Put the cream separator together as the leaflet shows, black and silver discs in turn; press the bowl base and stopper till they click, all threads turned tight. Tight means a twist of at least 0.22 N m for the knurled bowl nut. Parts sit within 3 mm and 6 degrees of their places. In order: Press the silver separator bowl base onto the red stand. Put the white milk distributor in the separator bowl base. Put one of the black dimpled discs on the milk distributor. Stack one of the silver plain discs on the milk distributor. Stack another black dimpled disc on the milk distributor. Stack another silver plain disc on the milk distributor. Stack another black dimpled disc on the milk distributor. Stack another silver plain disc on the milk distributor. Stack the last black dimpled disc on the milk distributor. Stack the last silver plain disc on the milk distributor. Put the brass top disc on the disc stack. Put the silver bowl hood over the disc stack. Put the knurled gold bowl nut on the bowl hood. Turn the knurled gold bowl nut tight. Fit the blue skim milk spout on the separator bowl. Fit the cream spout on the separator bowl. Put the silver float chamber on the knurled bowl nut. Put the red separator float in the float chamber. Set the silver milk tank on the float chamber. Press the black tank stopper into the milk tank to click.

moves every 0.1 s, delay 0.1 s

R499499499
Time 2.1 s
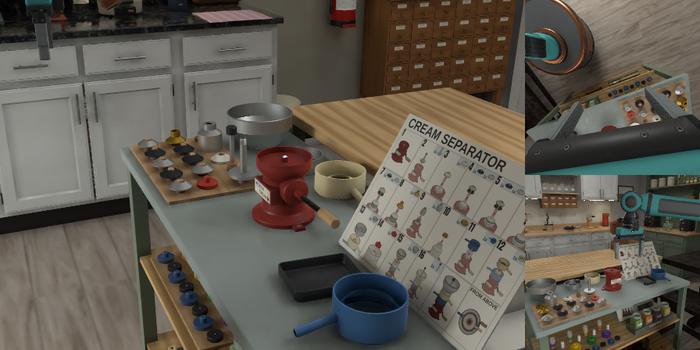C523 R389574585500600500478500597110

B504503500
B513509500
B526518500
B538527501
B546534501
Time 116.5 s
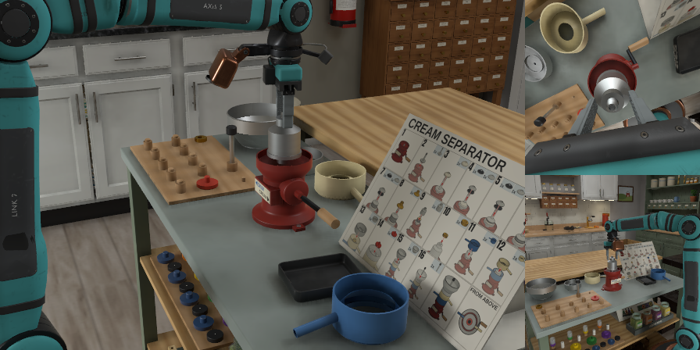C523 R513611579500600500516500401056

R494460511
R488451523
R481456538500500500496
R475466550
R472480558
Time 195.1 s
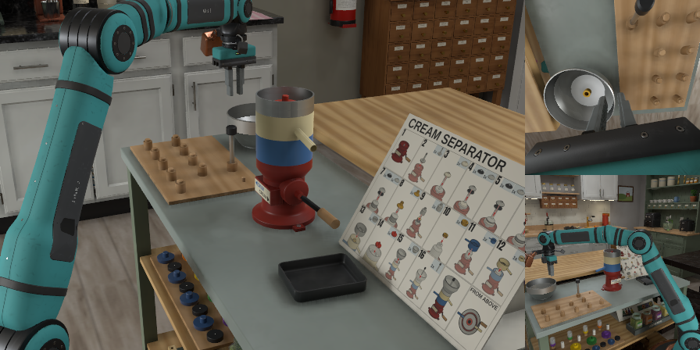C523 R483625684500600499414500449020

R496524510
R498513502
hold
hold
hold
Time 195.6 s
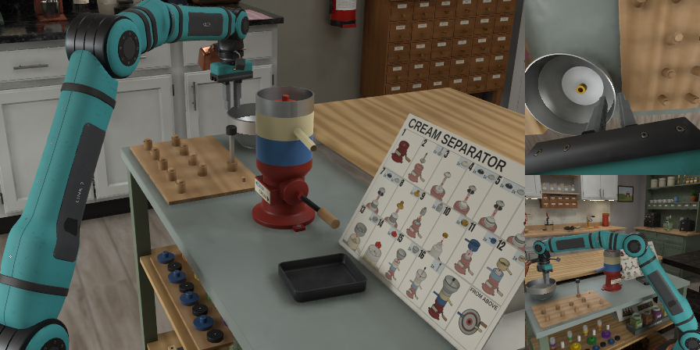C523 R481636690500600500415500448020

R498508499
R498517500
R498527500
R499529500
R499526499
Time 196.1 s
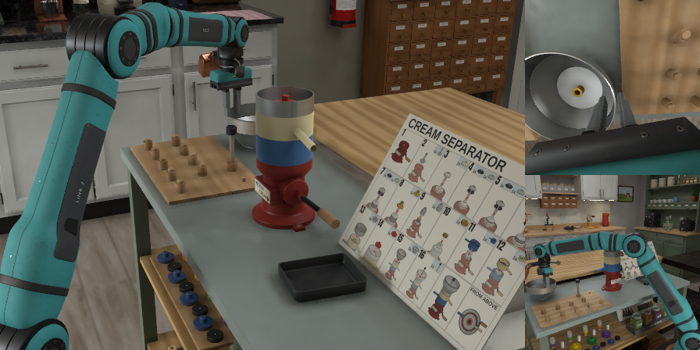C523 R481642690500600500415500448020

R499519499
R499510499
hold
hold
R499498499500500500480
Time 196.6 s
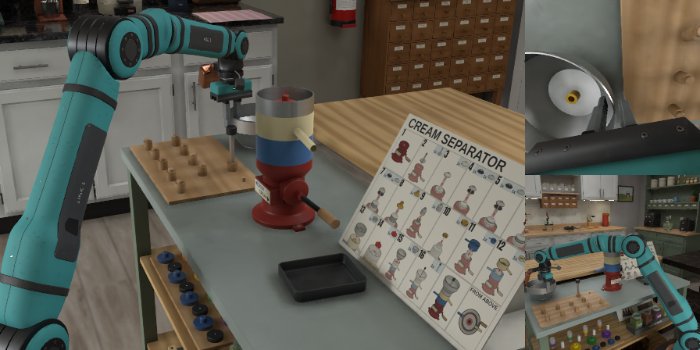C523 R481649690500600500415500448020

hold
hold
hold
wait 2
R499488499
R499476499
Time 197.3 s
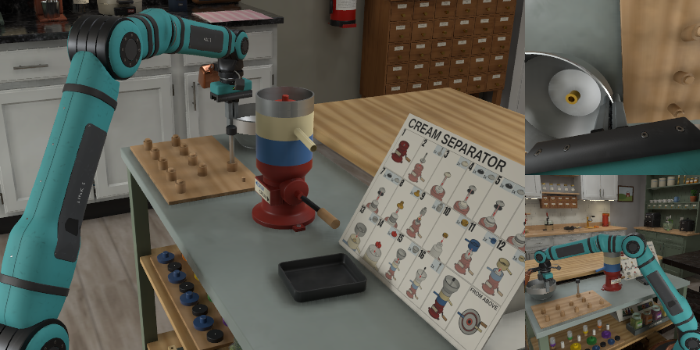C523 R481649690500600500414500448003

R500456498
R500442495
R501433490
R502432483
R503435476
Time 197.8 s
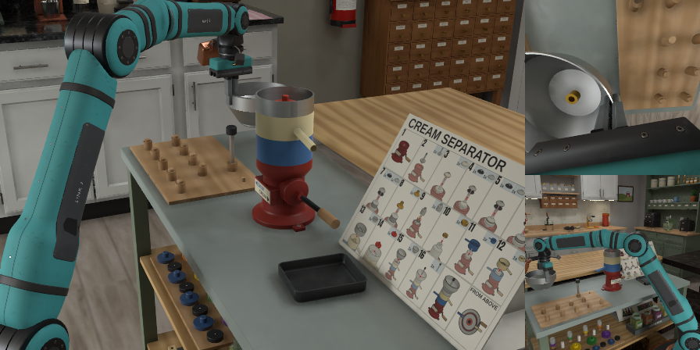C523 R481629688499600500415499448003

R503439469
R504442462
R504447457
R505450452
R505455449
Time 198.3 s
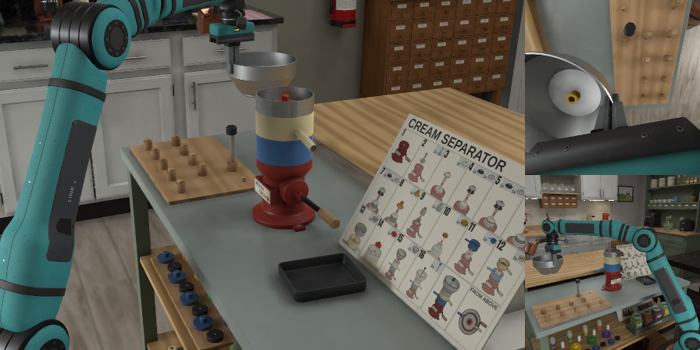C523 R483605674499600500415499448003

R506459445
R506462443
R506465441
R506467440
R507470439
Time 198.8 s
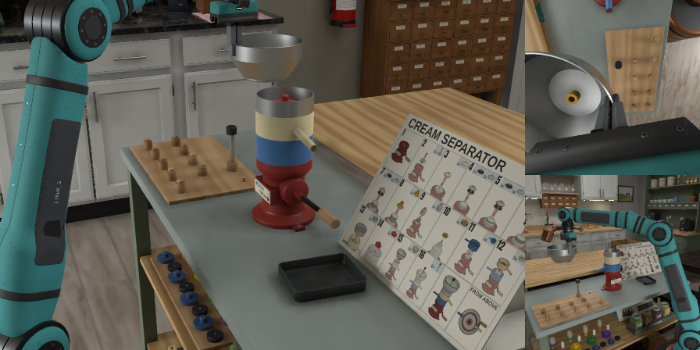C523 R485588650499600500415499448003

R507473437
R507476436
R506478436
R507479435
R507482435
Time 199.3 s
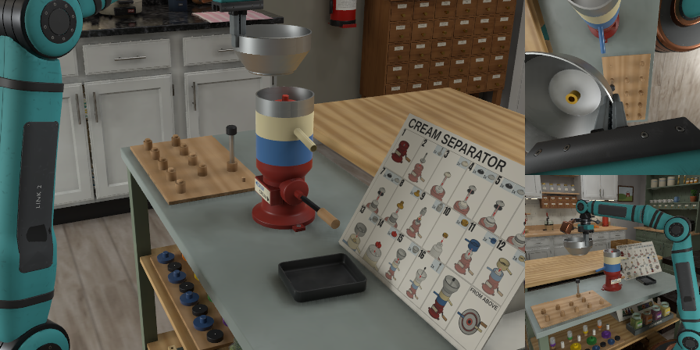C523 R488579626499600500415499448003

R507483434
R507485434
R507487433
R507489433
R507492433
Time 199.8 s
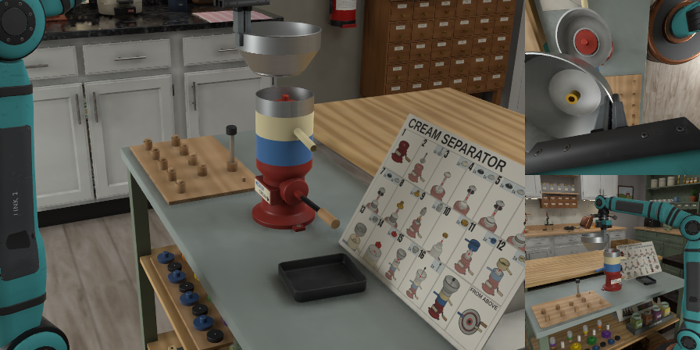C523 R491573595499600500415499448003

R507495435
R507499442
R506503452
R504508469
R501510483
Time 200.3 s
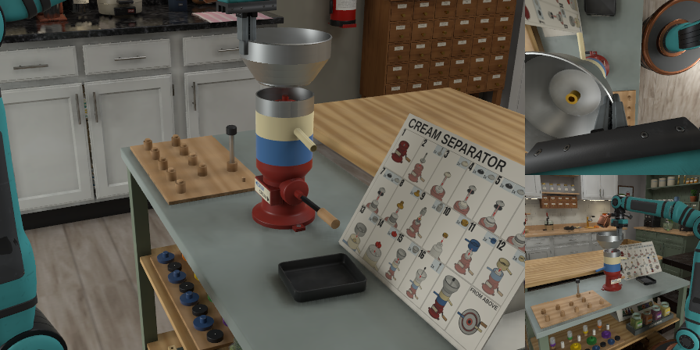C523 R493572571499600500415499448003

R500509495
hold
hold
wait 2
R498502500
R498507500
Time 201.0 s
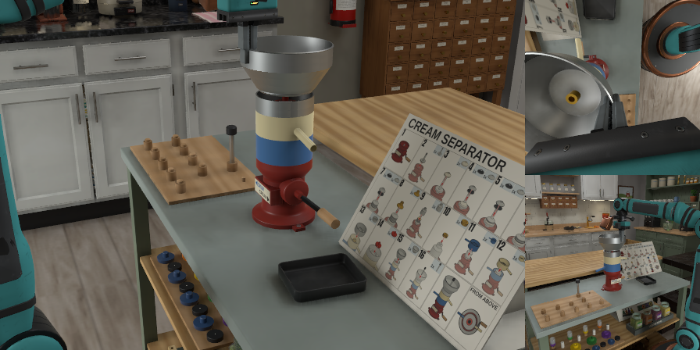C523 R494576567499600499415499448003

R498510500
R499509500501500498500
hold
hold
R499498499
